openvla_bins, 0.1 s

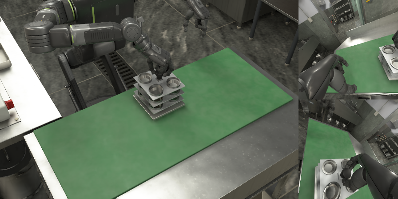R 40 -107 1357, -1 70 72, 99 10 -9, 29, tips 15 24 124, 24 69 125, 6 68 126, -10 43 56, -22 41 51. L 187 -279 1467, -13 80 59, -79 -44 42, 44, tips 15 -6 124, 15 -87 125, 6 -43 74, -10 -40 66, -21 -38 59. Base. Camera 1079, 1 -70 -72

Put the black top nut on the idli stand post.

128 128 128 128 128 128 38 128 128 128 128 128 128 128 128 128 128 128 128 128 128 128 128 128 128 128 128 128 116 128 128 128 128 128 128 128 128 128 128 128 128 128 128 128 128 128 128
